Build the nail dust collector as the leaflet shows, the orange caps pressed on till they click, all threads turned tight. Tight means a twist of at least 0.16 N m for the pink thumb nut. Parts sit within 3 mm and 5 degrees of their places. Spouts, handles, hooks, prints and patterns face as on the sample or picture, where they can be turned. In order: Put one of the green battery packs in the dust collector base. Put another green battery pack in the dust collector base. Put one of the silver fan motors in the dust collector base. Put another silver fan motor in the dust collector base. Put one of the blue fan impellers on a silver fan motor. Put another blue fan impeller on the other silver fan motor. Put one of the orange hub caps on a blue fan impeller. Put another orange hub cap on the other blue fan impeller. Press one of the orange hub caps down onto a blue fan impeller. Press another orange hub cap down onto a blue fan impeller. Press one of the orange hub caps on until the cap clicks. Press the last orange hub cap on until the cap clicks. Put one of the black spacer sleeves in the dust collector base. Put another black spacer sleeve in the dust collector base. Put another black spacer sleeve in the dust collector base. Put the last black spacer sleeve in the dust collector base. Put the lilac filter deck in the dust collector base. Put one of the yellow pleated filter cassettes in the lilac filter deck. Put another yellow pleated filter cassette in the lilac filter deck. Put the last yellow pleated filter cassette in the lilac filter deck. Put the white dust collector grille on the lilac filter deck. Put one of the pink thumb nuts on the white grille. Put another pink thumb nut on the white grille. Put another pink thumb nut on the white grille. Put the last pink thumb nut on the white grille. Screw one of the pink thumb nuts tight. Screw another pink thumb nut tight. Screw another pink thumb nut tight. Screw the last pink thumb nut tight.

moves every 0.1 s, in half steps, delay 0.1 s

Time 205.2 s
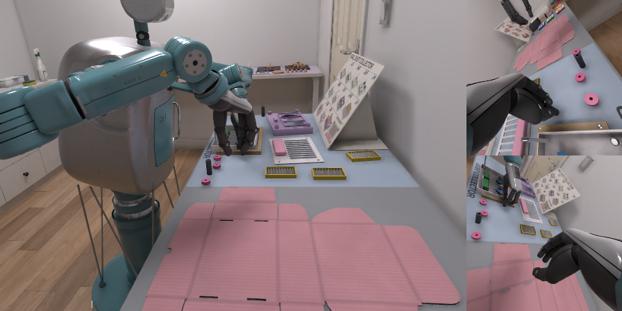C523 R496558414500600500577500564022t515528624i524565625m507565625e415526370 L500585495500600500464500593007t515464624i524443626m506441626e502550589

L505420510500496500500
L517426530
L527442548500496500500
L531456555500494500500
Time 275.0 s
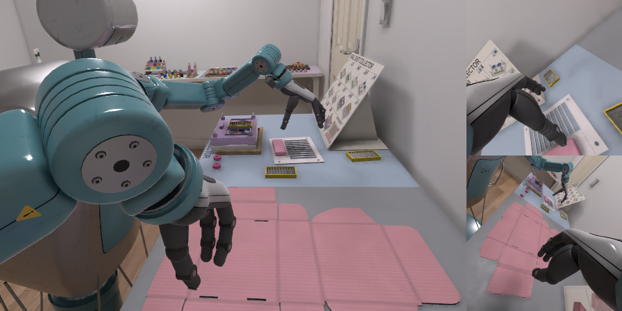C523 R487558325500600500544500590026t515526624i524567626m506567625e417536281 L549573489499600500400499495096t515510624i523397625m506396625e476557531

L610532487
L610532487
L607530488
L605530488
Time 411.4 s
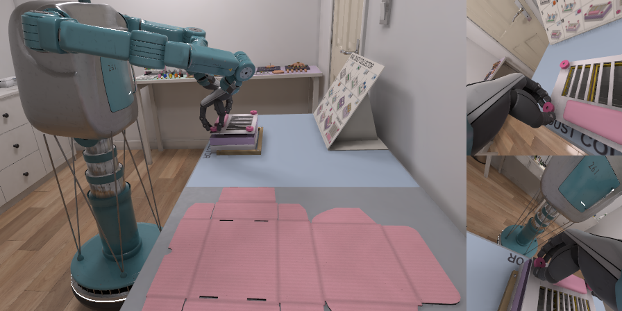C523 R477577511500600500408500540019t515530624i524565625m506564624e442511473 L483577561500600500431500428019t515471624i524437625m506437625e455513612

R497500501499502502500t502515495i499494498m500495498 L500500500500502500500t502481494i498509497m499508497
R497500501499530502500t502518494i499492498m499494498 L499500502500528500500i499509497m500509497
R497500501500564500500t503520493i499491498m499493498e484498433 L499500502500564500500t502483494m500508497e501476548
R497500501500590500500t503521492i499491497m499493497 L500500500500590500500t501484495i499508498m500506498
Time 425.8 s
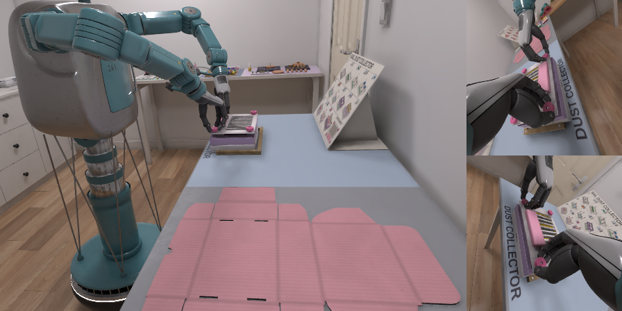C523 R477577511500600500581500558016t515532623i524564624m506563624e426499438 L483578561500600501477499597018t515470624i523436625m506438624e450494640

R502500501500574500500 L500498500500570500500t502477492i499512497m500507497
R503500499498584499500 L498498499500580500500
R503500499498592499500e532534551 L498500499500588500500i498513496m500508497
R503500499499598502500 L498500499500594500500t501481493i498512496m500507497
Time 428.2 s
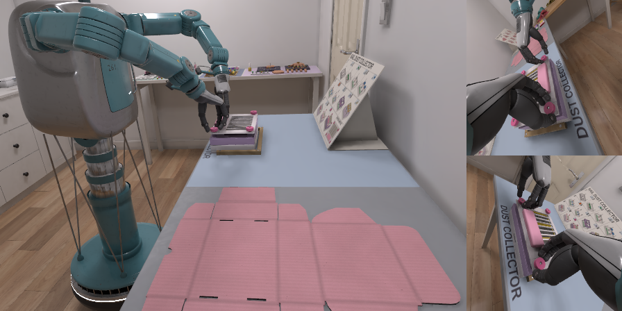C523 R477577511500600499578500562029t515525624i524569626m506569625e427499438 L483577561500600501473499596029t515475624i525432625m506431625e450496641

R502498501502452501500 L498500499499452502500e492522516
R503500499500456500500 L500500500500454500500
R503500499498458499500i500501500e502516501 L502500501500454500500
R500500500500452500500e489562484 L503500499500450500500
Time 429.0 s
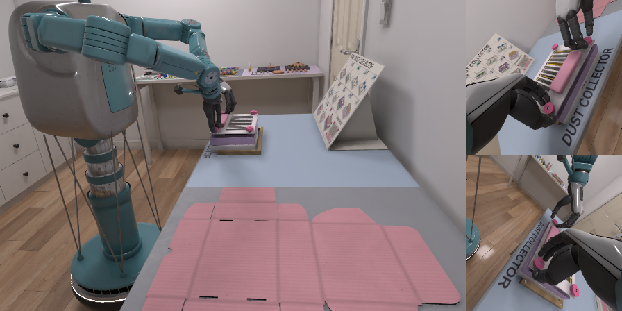C523 R477576511500600499511501599029t515525624i524570626m506568625e429503441 L483577561500600500411500546029t515475624i524431625m506431625e448505642

R499502502500410500500 L500500500500408500500
R499502502498404499500m500502500 L500502500500404500500e523528420
R500502500498400499500 L500502500502400501500e522522412
R502500501500402500500 L500500500502400501500
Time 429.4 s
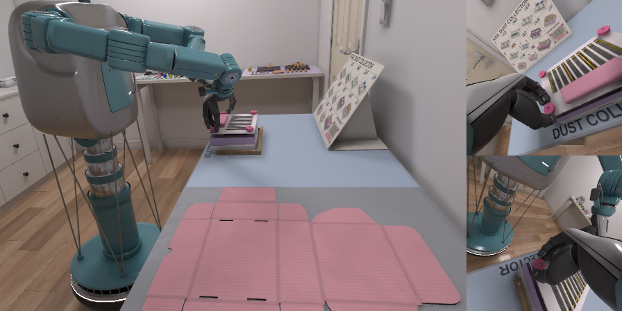C523 R477576512500600500447499585030t515525624i524570626m506569625e436509453 L483577561500600499402500479029t515475624i524431625m506431625e452512630

R502500501498408499500 L498502499502408501500e510516421
R500502500498428499500t501504500i500494500m500495500 L497504501502430501500t501495500i500505500m500505500e509498437
R501506498497462498500 L500504500502464501500
R501508498t500499500m500495500 L500506500500488500500t500498500i500503500m500502500
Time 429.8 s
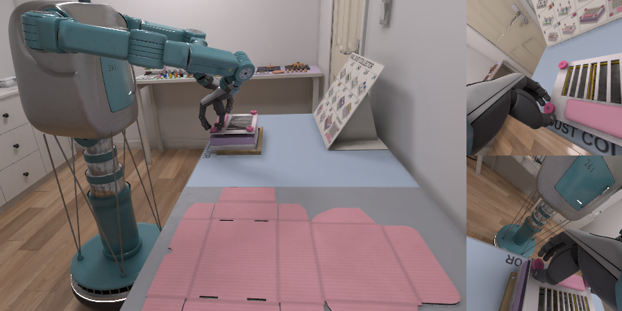C523 R477577512499600501409499542026t515526624i524567626m506567625e442510472 L483577561500600500430500429024t515473624i524433626m506433625e455515614

Rt500504499i500498499m500499499 Lt501494499i500502499m500502499
Rt501513497i499495498m500496498 Lt501485496i499506498m500506497
Rt502523493i498490497m499491496 Lt502477492i498510497m500510496
Rt503525491i498489496m499490496 Lt502477491i498510497m500510496
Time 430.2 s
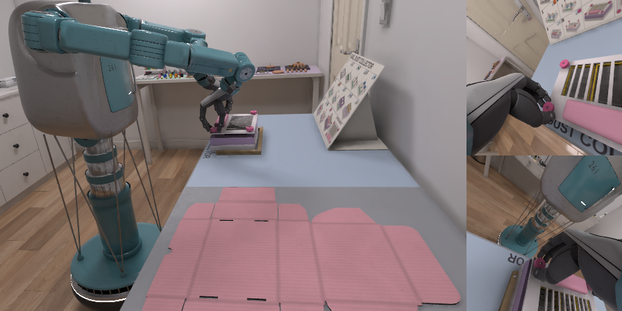C523 R477577511500600500408500540019t515529624i523562625m506563624e442510474 L483578561500600500431500428018t515469624i524437625m506436624e455515613

R499500502500504500500 L501500503500504500500t502477492i499511497m500511496
R499500502500532500500t502524492i499489497 L501500503500534500500t502478492
R499500502500566500500e483496430 L502500501500568500500t502479492i499510497m499510496e501474550
R499500502500592500500t501521493i499490497m500492497 L502500501500592500500t501482494i498507498m499508497
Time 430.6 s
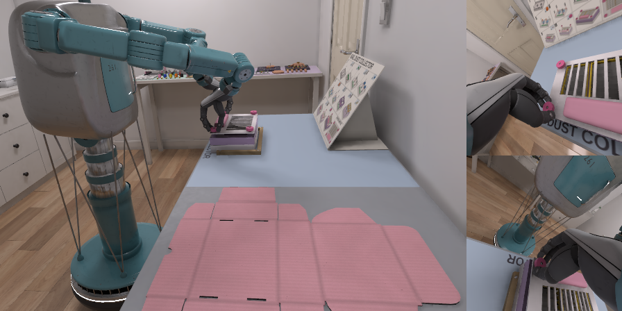C523 R477578511500600500416500554017t515530624i524561625m506562624e442511471 L483578561500600500420500440017t516469624i524438625m507437624e455514615

R502500501500602500500t501513496i499495498m500495499 L502500501500604500500t501485495i499505498m500506498e489462581
R502500501502602501500t502511497i499496498m500497499 L502500501500606500500t500487496m500505498
R502500501503598499500t502509498i499497499m500497499e455482414 L500500500500604500500t500489497i499504499m500504499e478466579
R502500501501592498500 L500500500498596499500i499504499
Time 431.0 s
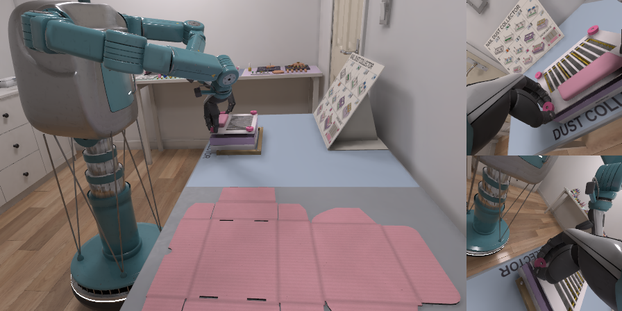C523 R477578511500600499472500596018t514530624i524562625m506563624e434509451 L483578561499600500400499508017t516469624i524437625m506436625e453507630

R502500501500584500500 L500500500498590499500t500487496i499505499m500505498e481466552
R502500501500576500500i499495499 L500500500498582499500
R503500499500570500500t502512497m500495499 L500500500500574500500
R503500499503562499500t502513496i499494498m500494498 L500500500499564502500
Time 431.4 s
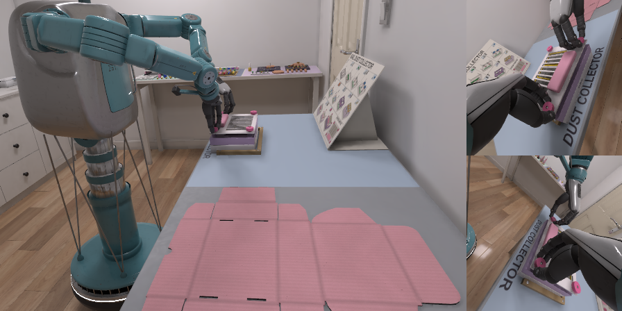C523 R477577511500600499531501595018t515530624i524562625m506563624e428502440 L483578561500600500424500565017t516469624i524437625m506436625e449500641

R500500500503556499500t502511497i499495498m500495498 L500500500499558502500t500487496i499506498m500507498
R500500500502550501500t501508498i499496499m500497499 L500500500500550500500t500486496i499507498e508458479
R500500500502546501500t501507498i499497499 L500500500500544500500e506474483
R500500500500544500500t502508498i499496499m500496498 L501500498500542500500e502508497
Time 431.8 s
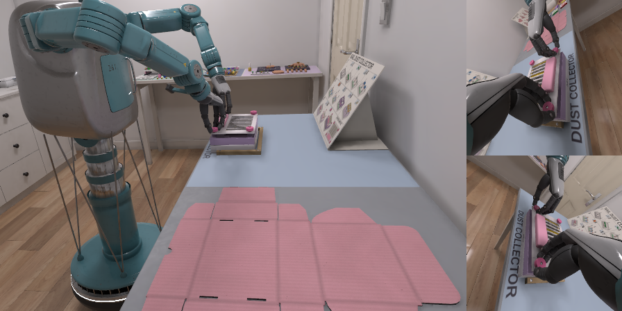C523 R477577512500600500564500577018t514530624i524562625m507564625e428495439 L483578561500600500455499589017t516469624i523437625m506436625e450491640

R503500499500548500500t503508498 L501500498501546498500t499487496i499506498e495552516
R503502499500556500500t503510498i499495499m499494498 L501500498500554500500t498487496m500505498
R503500499500566500500t504512497i499494499m499493498 L500500500500562500500t498488497i500504499
R501500498500574500500i499494498 L500500500498572499500t497489497m500504499
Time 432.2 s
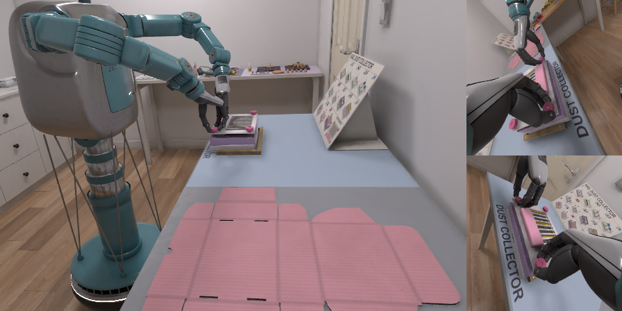C523 R477577512500600500588500548018t514530624i524562625m506564625e426502437 L483578561500600501489499599017t517469624i523437625m506437625e450498641

R501500498500584500500t503509498i499496499m500494498 L500500500500580500500
R501502498500592500500t503507498m500495498e532530554 L499500497500588500500t496490497e520530435
R502502497498598499500t503508498i499497499 L499500497500596500500t496492498i499504499m501503499
R500500496497604501500t504508498 L498500499500604500500t494493498i499503499m501501499
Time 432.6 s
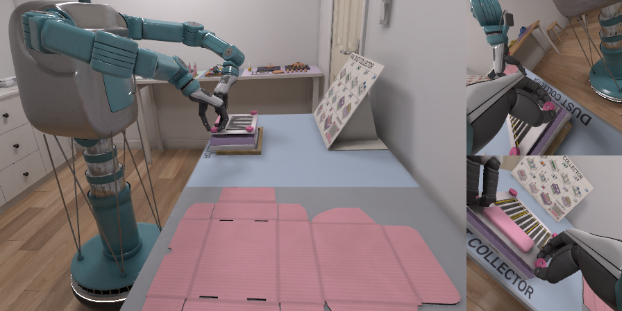C523 R477577512500600501599500488018t513530624i524561625m507565625e430510444 L483578561501600500546500589017t519469624i524436625m506437625e452507633

R499500497499604502500t505509498e534534581 L498500499502604501500t493494498
R499500497499598502500 L498502499502598501500t494495498i500503499m500501499
R498500496497574501500t503504499i500499499m500497499e522510559 L497500501503574499500t500498499i500502499
R498500499498540499500t501500500i500499500m500501500e515492533 L496500502503540499500t503500500i500501500m500499501
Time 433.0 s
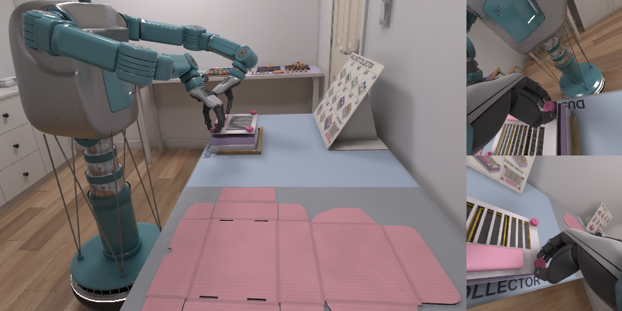C523 R477577512499600501567501426018t512530624i524562625m507563624e437517460 L483578561500600499592500538019t515470624i524435625m506438624e456511612

R500500500498514499500t501499500i500499500m500502500 Lt502500500i500499500
Rt501499500i499501500m500503500 L500500500502504501500t501501500i500497500m500498500
Rt501498500i499502500m500503500 Lt501502500i500497500m500498500
Rt501498500i500503500m500503501 Lt500502500i500496500m500497500
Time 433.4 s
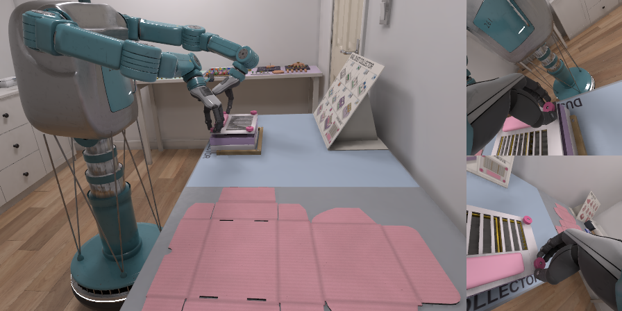C523 R477577512500600500559500419022t512528624i524564625m507566624e439516465 L483577561500600500596500527022t518472624i524434625m506435625e456511606

Rt501497500i500503500 Lt500503500m500497500
Rt501498500i500504500m500501500 Lt499503500m500497500
R500496500t501499500m500501500e503490499 L500496500t498502500
R500492500500496500500t502499500e505478496 L500494500500496500500
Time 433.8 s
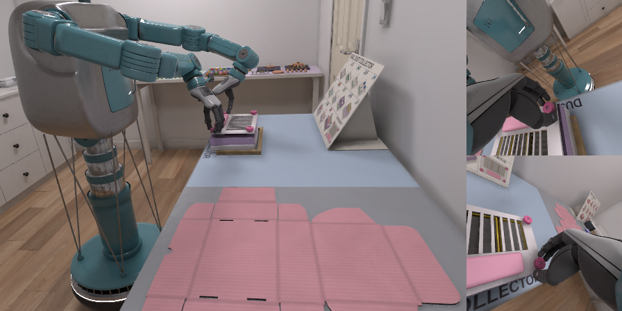C523 R477577512500600500559500419028t513525624i524568625m507568625e439516465 L483578561500600500596500527029t517475624i524431625m506432625e456511606

R500494500500472500500e503466481 L500494500500472500500t498500500e501490536
R501498498500446500500 L500498500500444500500
R500500500500426500500 L499500502500426500500
R500500500500418500500 L500498500498418499500e486492593
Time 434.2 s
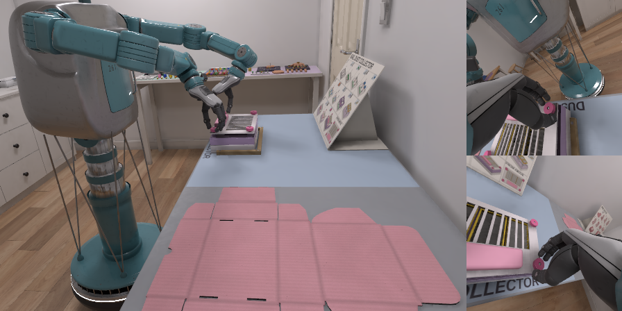C523 R477576512500600500578500437030t515524624i524569625m507569625e439511461 L483577561500600501585500552030t515476624i524431625m506431625e456509612

R500500500500418500500 L500498500498416499500
R500500500502420501500 L500498500500418500500
R500500500502426501500 L500502500499428502500
R500500500502438501500t500502500i500497500m500497500 L501504498499440502500t500497500i500502500m500502500e484484547
